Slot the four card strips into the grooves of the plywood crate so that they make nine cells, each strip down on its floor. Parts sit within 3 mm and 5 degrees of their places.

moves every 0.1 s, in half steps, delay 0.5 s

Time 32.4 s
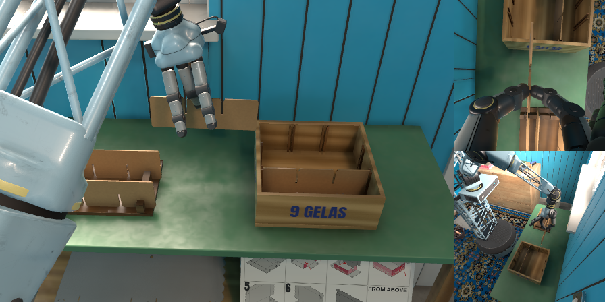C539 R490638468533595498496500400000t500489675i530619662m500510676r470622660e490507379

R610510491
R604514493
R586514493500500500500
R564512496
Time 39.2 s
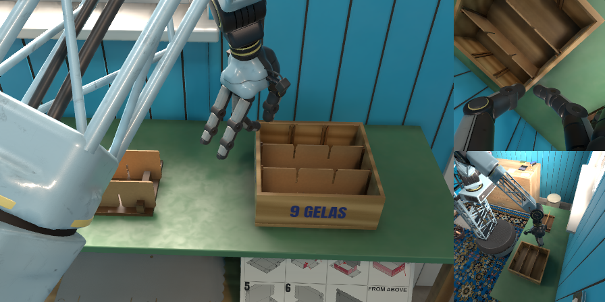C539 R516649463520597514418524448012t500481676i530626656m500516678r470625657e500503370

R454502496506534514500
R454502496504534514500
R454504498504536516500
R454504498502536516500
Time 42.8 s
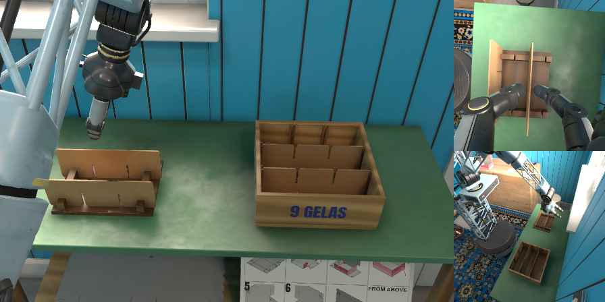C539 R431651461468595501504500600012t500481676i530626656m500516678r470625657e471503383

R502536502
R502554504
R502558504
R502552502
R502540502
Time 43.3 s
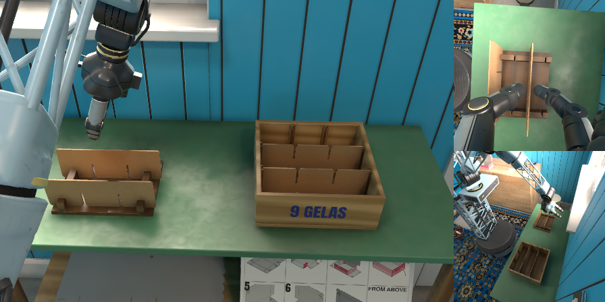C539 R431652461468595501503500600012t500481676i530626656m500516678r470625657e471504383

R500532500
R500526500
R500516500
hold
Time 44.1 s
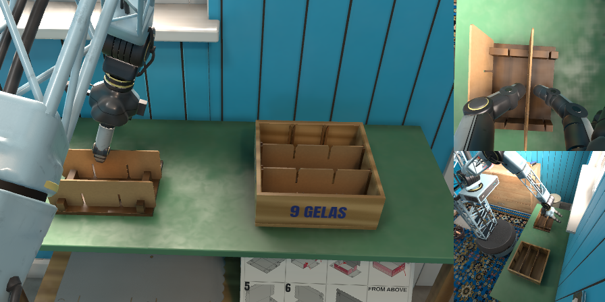C539 R432668461468595501503500600012t500481676i530626656m500516678r470625657e472514390

Rm500489496
Rt500504500m500493497
Rt500507499m500489495
Rt500509497m500486493
Rt500511496
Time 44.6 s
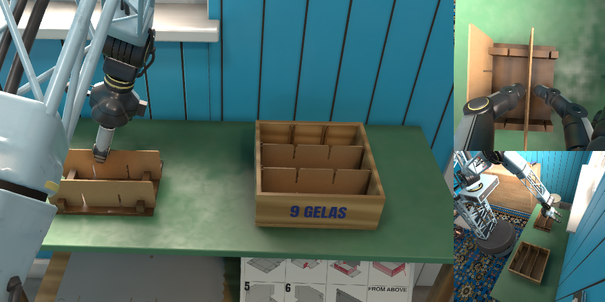C539 R432668461468595501503500600005t500484676i530626656m500512677r470625657e472514390

Rt500512494m500486493
Rt500513493
Rt500514492
hold
hold
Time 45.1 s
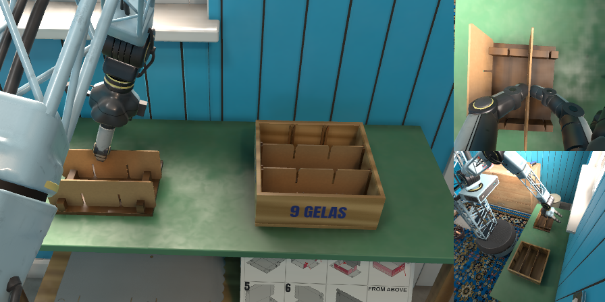C539 R432668461468595501503500600000t500488676i530626656m500509676r470625657e472514390

hold
hold
R500500502
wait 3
R500484500
R500466500
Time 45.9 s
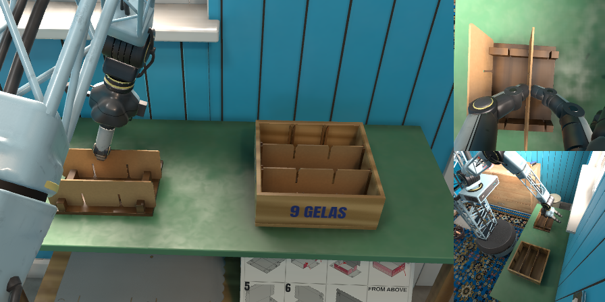C539 R432668461468595501503500600000t500489675i530626656m500509676r470625657e472514390

R500452500
R500446498
R500430500
R502416500
R514416498
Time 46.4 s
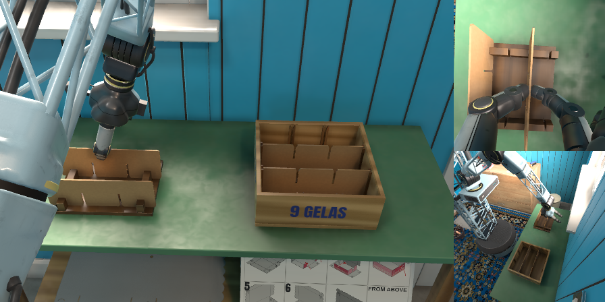C539 R432667462468595501504500600000t500489675i530626656m500510676r470625657e472514390

R530428498
R538454498
R536482498
R522500498
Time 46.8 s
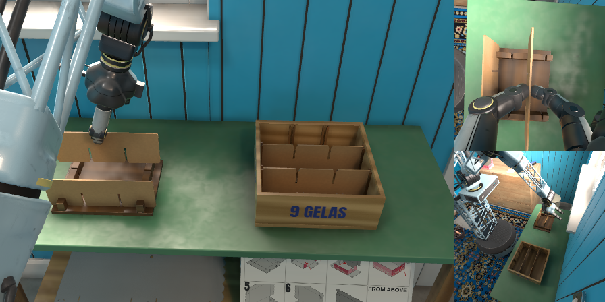C539 R432654462468595501504500600000t500489675i530626656m500510676r470625657e471505384

hold
hold
hold
R500502500
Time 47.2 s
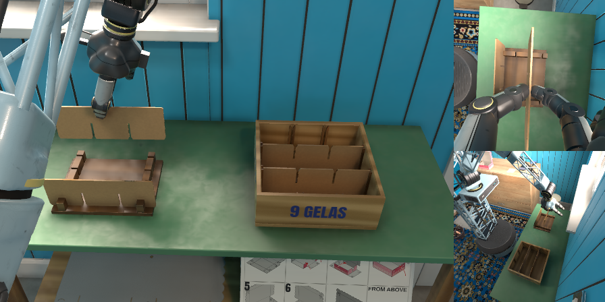C539 R437639461468595502504500600000t500489675i530626656m500510676r470625656e472496377

hold
R510502500500502500500
R528502500500504500500
R550502498500512500500
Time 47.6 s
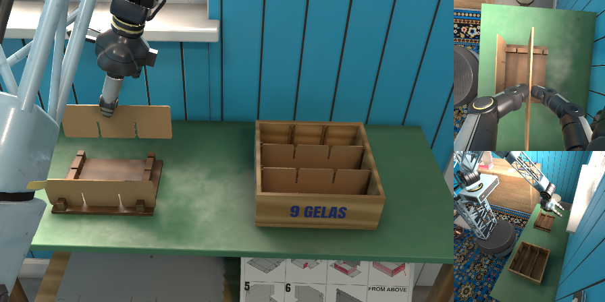C539 R440639461468595501503500600000t500489675i530626656m500510676r470625656e473496376

R568502496500522500500
R576502495500532498500
R576500495502536498500
R572500497502538498500
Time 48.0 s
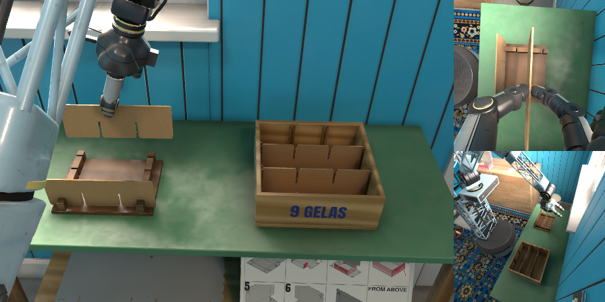C539 R442639461468595501505500600000t500489675i530626656m500510676r470625656e474496376

R570502495500538498500
R570502497500538498500
R570502495500538498500
R570502495500538498500
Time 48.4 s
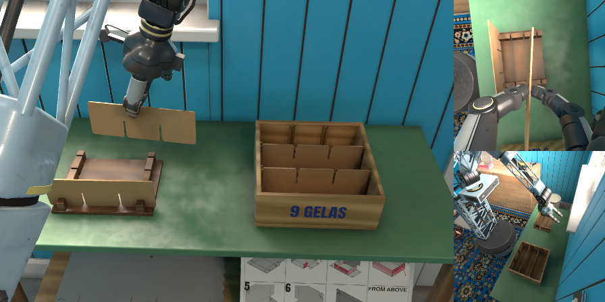C539 R455639460470595507522500597000t500489675i530626656m500510676r470625656e478495373

R570502497500538498500
R570502497498536498500
R572502495498538498500
R570502495500538498500
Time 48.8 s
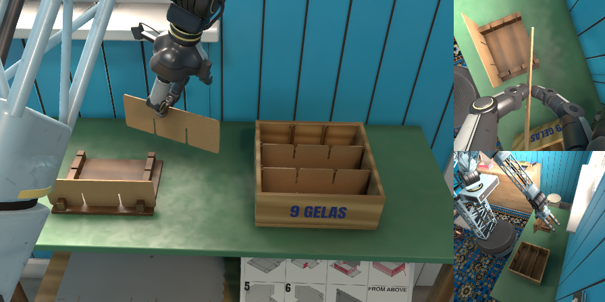C539 R472638460474595516552499586000t500489675i530626656m500510676r470625656e481491368

R568502497500538496500
R570500497498536496500
R568502497498538498500
R570502497500538498500
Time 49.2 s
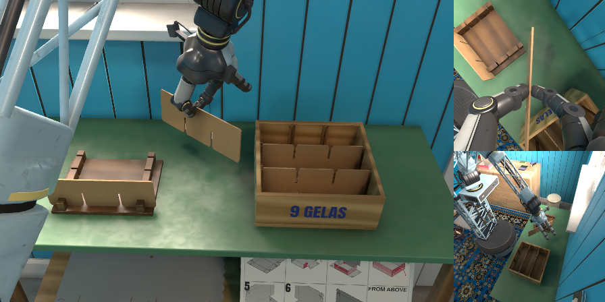C539 R486638459479596521571500570000t500489675i530626656m500510676r470625656e482490367

R570502497500538498500
R568504497498538498500
R568506497498538498500
R572508497498536498500
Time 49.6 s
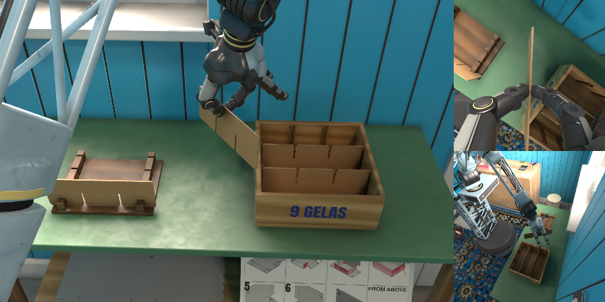C539 R501638459487596525588499548000t500489675i530626656m500510676r470625656e482490366

R574510497498536498500
R572512497498530498500
R564512500500518498500
R550510498500508498500
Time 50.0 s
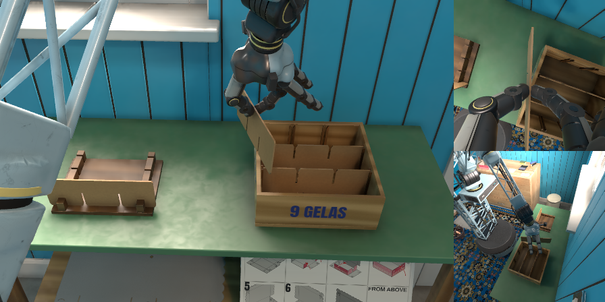C539 R516639458495596527598499521000t500489675i530626656m500510676r470625656e481491367

R532508498500504498500
R516504500
R506504500
hold
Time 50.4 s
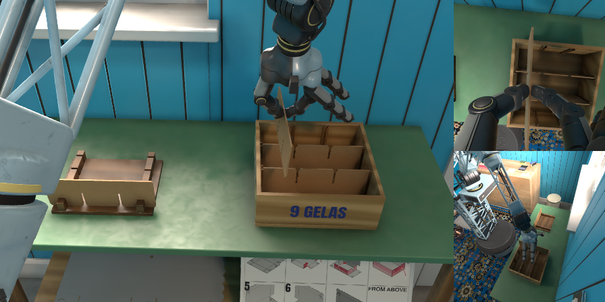C539 R533641458502597526600499496000t500489675i530626656m500510676r470625656e483495372

hold
R500502500
hold
hold
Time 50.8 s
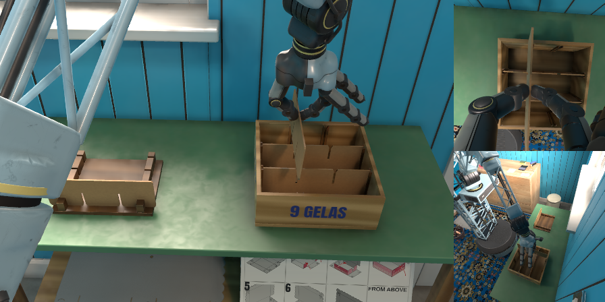C539 R538642458503597526600498495000t500489675i530626656m500510676r470625656e484497372

hold
R500510496500500494500
R502516494500500488500
R500518496500500490500
R500516500
R502522500
R500526502
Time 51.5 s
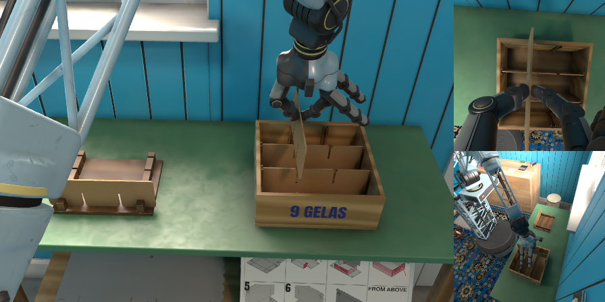C539 R538642457503597526600498495000t500489675i530626656m500510676r470625656e485497372

R500526504
R500522506
R500522502502500500500
R500520498506500500500
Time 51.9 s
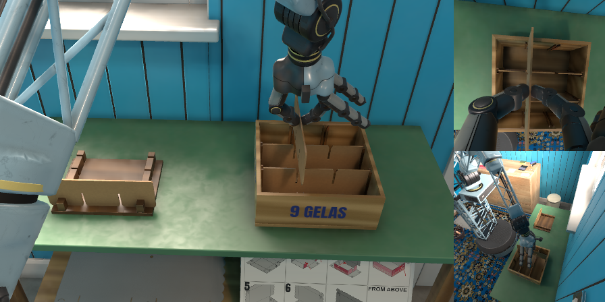C539 R538645457509596526600492495000t500489675i530626656m500510676r470626656e482498375

R500524494508500500500
R500530492510500500500
R500540494
R500544496504502500500
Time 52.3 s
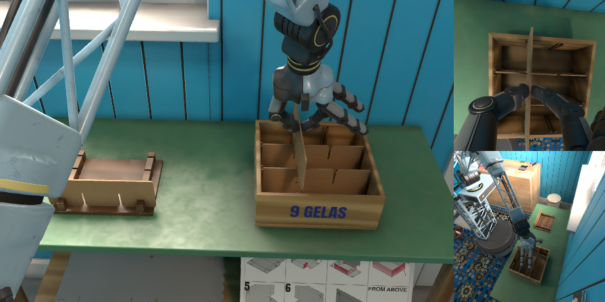C539 R539650458509596526600492495000t500489675i530626656m500510676r470626656e484501377

R500548498
R500546500502500500500
R500538500
R502528500
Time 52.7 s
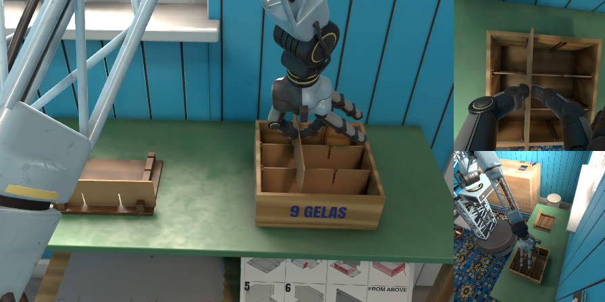C539 R538656456509595531600492494000t500489675i530626656m500510676r470626656e490503375

R502520500
R502512500
hold
hold
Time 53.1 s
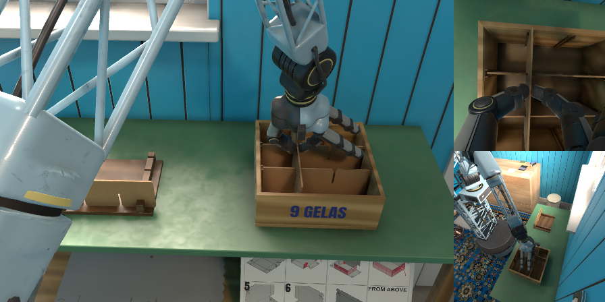C539 R538664456509594532600492494000t500489675i530626656m500510676r470626656e494507377

Rt500490500m500507500
R502504500t500488499m500507499
Rt500489498
Rt500492500m500506501
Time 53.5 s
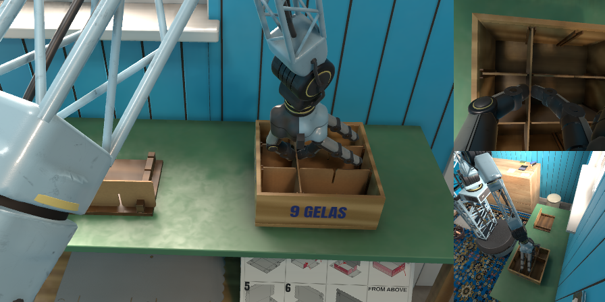C539 R538668456509594532600492494000t500489675i530626656m500510676r470626656e496510378

R498502500t500499501m500502502
Rt500502503m500500503r500502498
Rt500504502m500499502
hold
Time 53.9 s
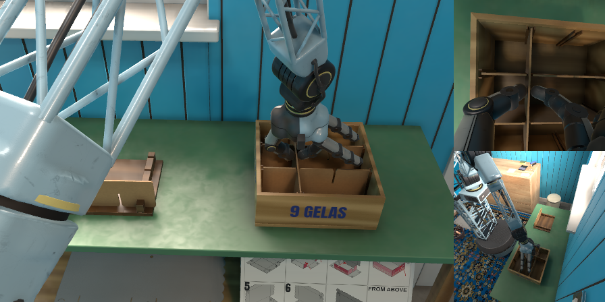C539 R539668456509594532600492494009t500482674i530626656m500514675r470626656e496510378

hold
hold
hold
R500482500
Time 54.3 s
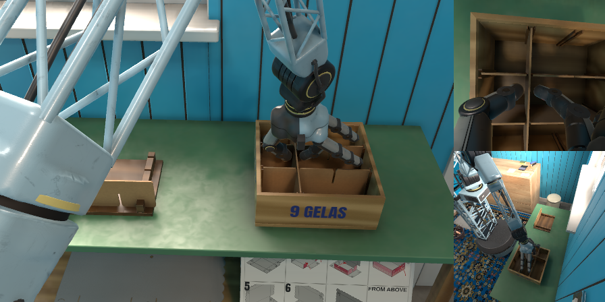C539 R539668456509594532600492494015t500479676i530626656m500517678r470626656e496510378

R498460500
R488436498500496500500
R474426494498488500500
R452438490498478500500
R432464487500468502500
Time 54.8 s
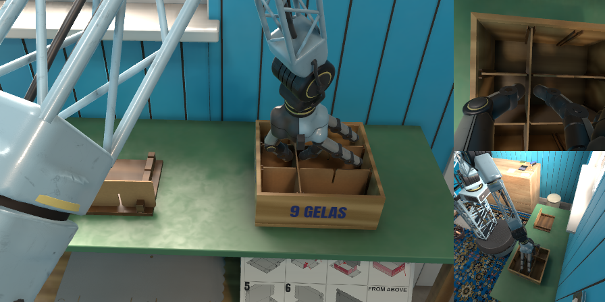C539 R538667456509594532600493494012t500481676i530626656m500517678r470626656e496509377

R424488485500464502500
R424498485500462504500
R420502487500462504500e526486470
R422502487500462504500
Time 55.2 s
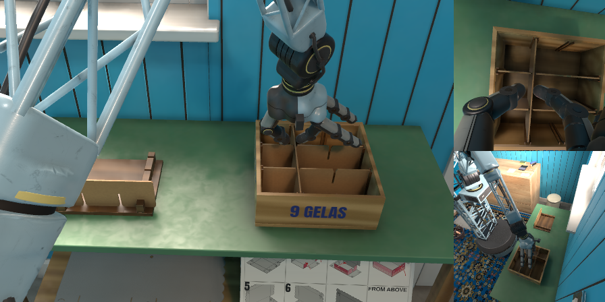C539 R535654456508594533600492500012t500481676i530626656m500517678r470626656e491501373

R422504487500462504500
R420504487500462504500
R420504487498462504500
R422500487498462504500
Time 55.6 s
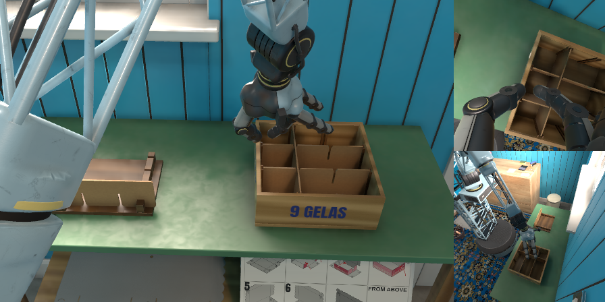C539 R518651453498594533596493526012t500481676i530626656m500517678r470626656e492495366

R422502487500462504500
R422502487500462504500
R422502489498462502500
R420502489498462502500
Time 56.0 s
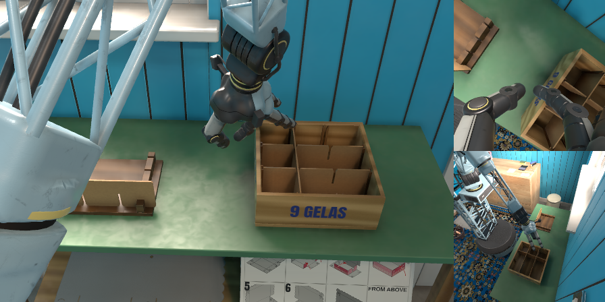C539 R499651449486594531584495555012t500481676i530626656m500517678r470626656e496493362

R420502487498464504500
R424504487498464504500
R422502489498462502500
R420502489498462502500
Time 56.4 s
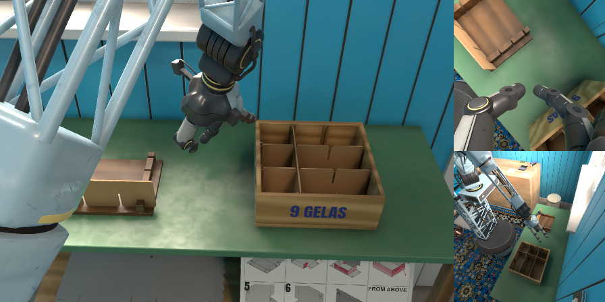C539 R484651447478594526568496574012t500481676i530626656m500517678r470626656e496493362

R420502489498462502500
R420502487498462502500
R416502487498464502500
R416502487498468502500
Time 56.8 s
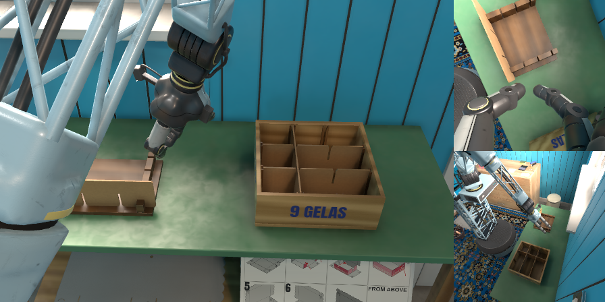C539 R467651444471594517545498589012t500481676i530626656m500517678r470626656e494494364

R426502489498478502500
R438502490498490500500
R458502492500496500500
R476502496
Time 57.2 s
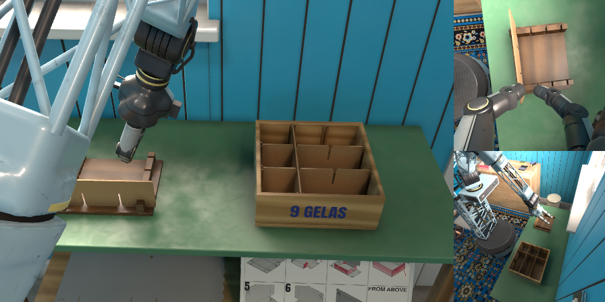C539 R447651441466594506515499599012t500481676i530626656m500517678r470626656e488495369

R492502498
R496502498
hold
hold
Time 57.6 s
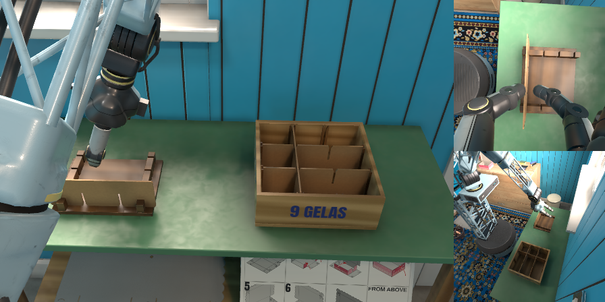C539 R434651438466594501504500600012t500481676i530626656m500517678r470626656e482496372

hold
R504518498
R506534496
R506552496
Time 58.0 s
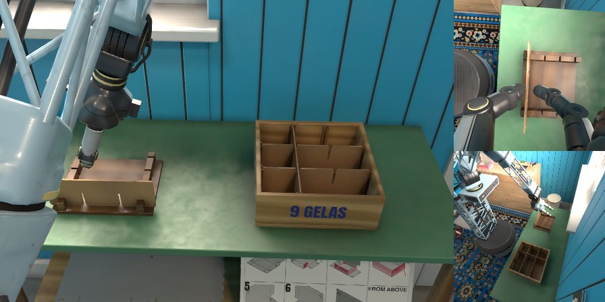C539 R432651438465594502504500600012t500481676i530626656m500517678r470626656e481496372

R506556496
R502552496
R502540498
R500532498
R500526498
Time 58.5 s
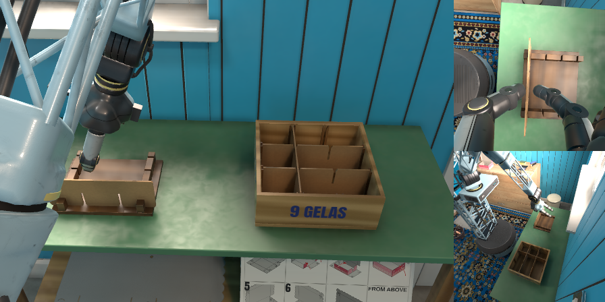C539 R433656438465594502504500600012t500481676i530626656m500517678r470626656e483499375

R500516498
hold
hold
R500502500
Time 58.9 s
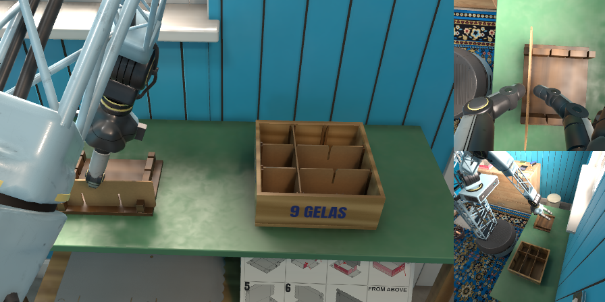C539 R433665437465594501504500600012t500481676i530626656m500517678r470626656e484505379

hold
hold
Rt500508499m500488496
hold
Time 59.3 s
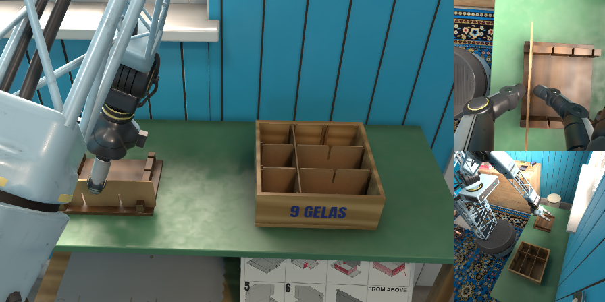C539 R434668437465594502504500600012t500481676i530626656m500517678r470626656e485507381

hold
Rt500505500m500492498
Rt500507499m500488496
Rt500509498m500487495
Rt500512496m500486493
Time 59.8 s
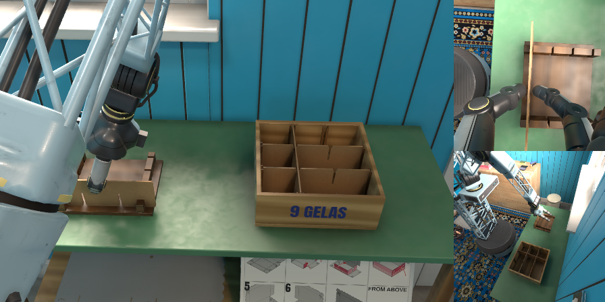C539 R434668437465594502504500600001t500486675i530626656m500510676r470626656e484507381

Rt500513495
Rt500514493
Rt500514492
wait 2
R500484500
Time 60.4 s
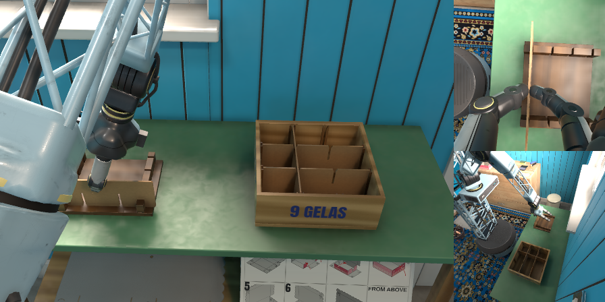C539 R434668437465594502504500600000t500488676i530626656m500509676r470626656e484507381

R500466500
R500452500
R500446500
R500430500
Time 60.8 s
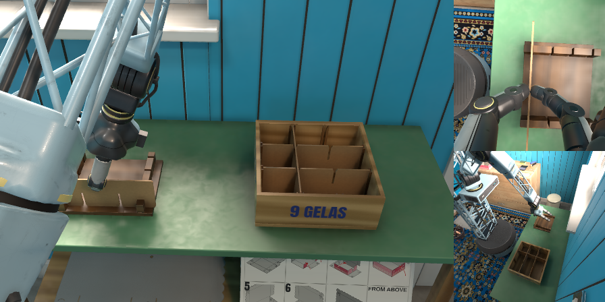C539 R434668437465594502504500600000t500489675i530626656m500510676r470626656e484507381

R502416500
R514414502
R528428504
R538456506
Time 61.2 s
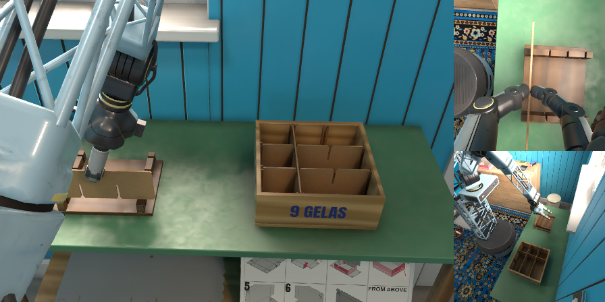C539 R433660437465594502504499600000t500489675i530626656m500510676r470626656e484502377

R536482506
R522498504
R508502502
hold
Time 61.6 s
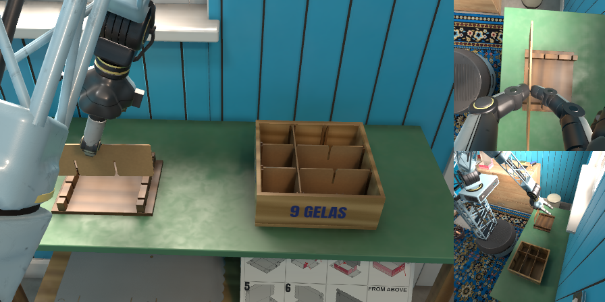C539 R436641437466594502504499600000t500489675i530626656m500510676r470626656e482489365

hold
hold
hold
hold
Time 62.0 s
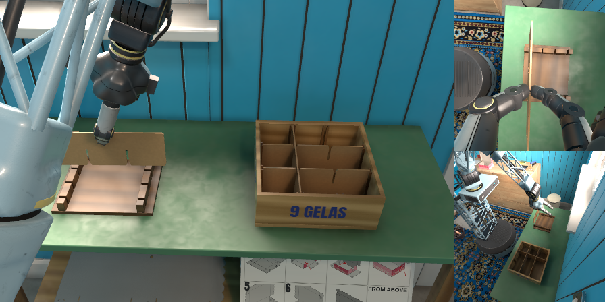C539 R442638438465594502504500600000t500489675i530626656m500510676r470626656e484488363

R500504498
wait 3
R518502502
R538502506500504500500
R562502508500514500500e530500484
